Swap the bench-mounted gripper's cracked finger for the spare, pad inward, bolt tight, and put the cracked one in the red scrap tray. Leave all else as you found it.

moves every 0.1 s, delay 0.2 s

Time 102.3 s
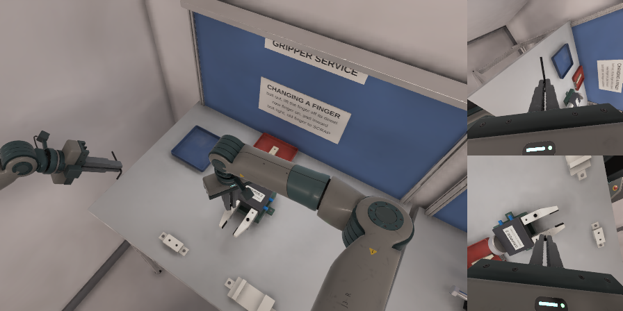C554 R498706351500600500409500459008e566631301 L411695379560570538559429538005e308662295

R499507498
R499507498500500501500
R499507498
R499507499
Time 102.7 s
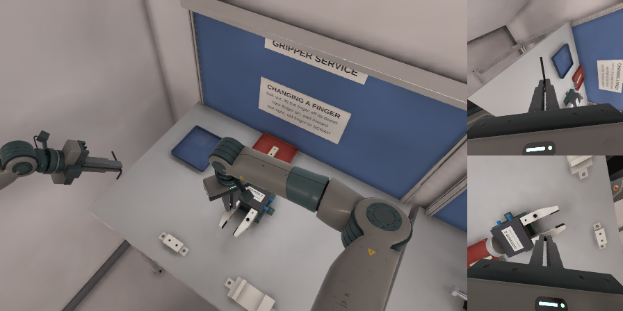C554 R498708351500600500409500459008e566633301 L411695379560570538559429538005e308662295

hold
R499503499
hold
hold
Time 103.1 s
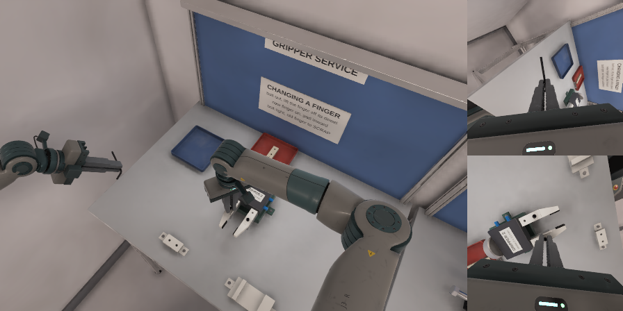C554 R498710351499600500409499459008e566634301 L411695379560570539559429538005e308662295

R499502499500522499500
R500502499500545499500
R500502499500562500500
R500502499500568500500
R500502499500570500500
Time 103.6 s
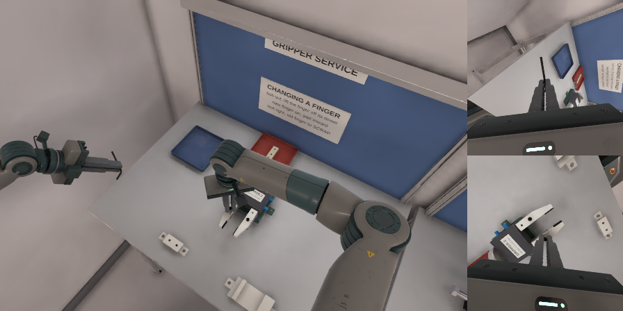C554 R498710351500600500400500497008e566635301 L411695379560570538559429538005e308662295

R500502499500571500500
R500502499500571500500
R500502499500570500500
R500502498500570500500
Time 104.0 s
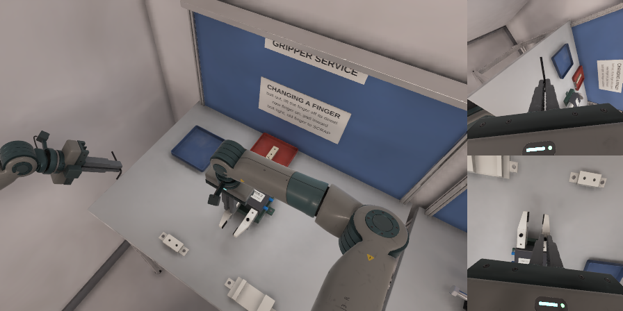C554 R498710351500600500429499570008e566638300 L411695379560570538559429538005e308662295

R500502498500570500500
R499502498500570500500
R499502498499571500500
R499502498499571500500
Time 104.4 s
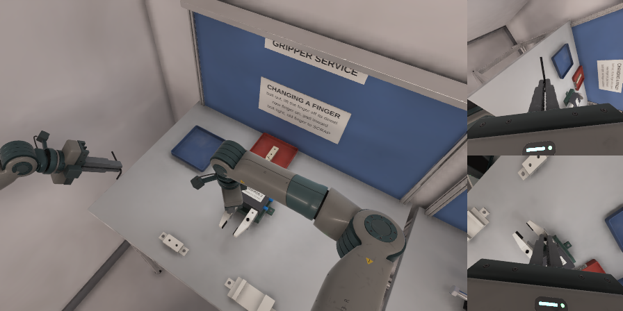C554 R498710351500600501502499600008e566642299 L411695379560570538559429538005e308662295

R499502498499571500500e497508500
R499502498500570500500
R499502498500570500500
R499502498500570500500
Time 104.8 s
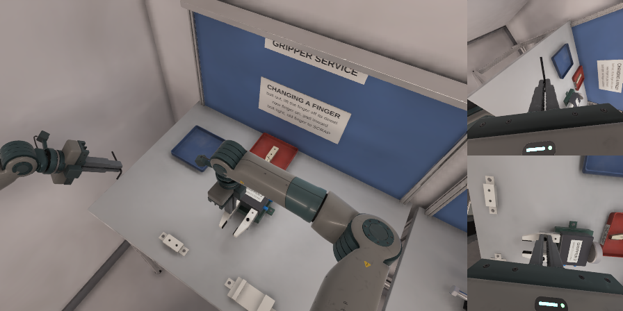C554 R498710351500600500574500567008e565645299 L411695379560570538559429538005e308662295

R499502499500570500500
R499502499499570500500
R499502499499571500500
R499502499500571500500
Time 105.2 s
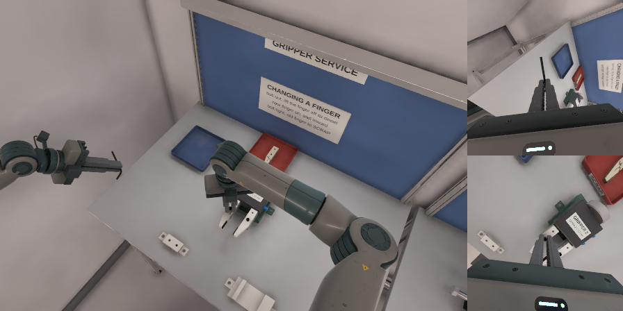C554 R498710351500600500600500493008e565649298 L411695379560570538559429538005e308662295

R499502499500571500500
R499502499500570500500
R499502499500570500500
R499502499500570500500
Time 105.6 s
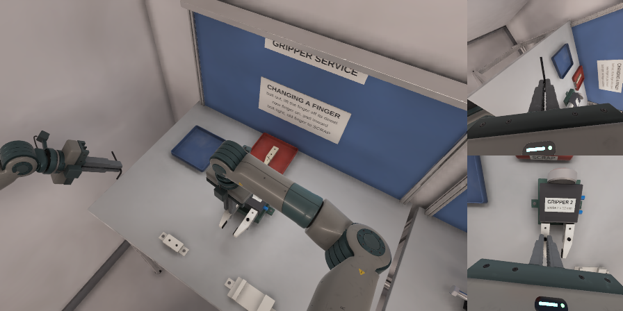C554 R498710351500600500563501422008e563654297 L411695379560570538559429538005e308662295

R499502499499567500500
R499502499499548500500
R499502499500526500500
hold
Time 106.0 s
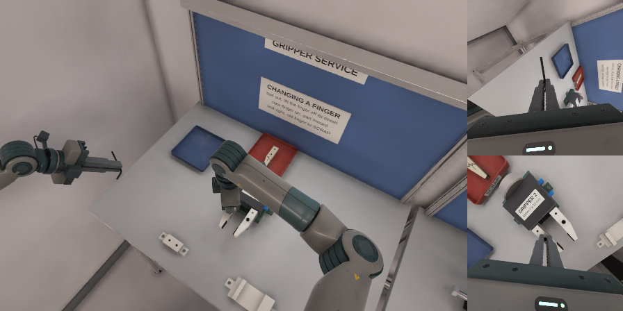C554 R498710351500600500493500400008e561659296 L411695379560570538559429538005e308662295

R499502499500503500500
hold
hold
R499500499
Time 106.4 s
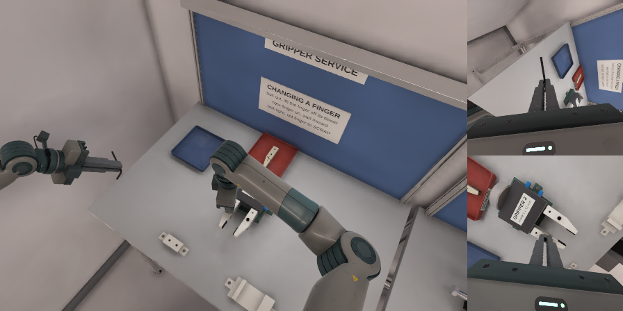C554 R498710351499600500485500401008e561660296 L411695379560570538559429538005e308662295

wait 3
R499501499500477500514
R499502499500454500509
R499502499500436500500
R499501499500431499500
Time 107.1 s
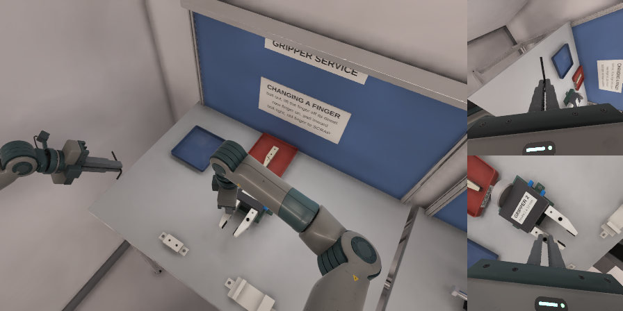C554 R498710351499600500506500400020e561658296 L411695379560570538559429538005e308662295

R499500499500429500500
R499499499501429500500
R499500499500429500500
R499500499500429500500
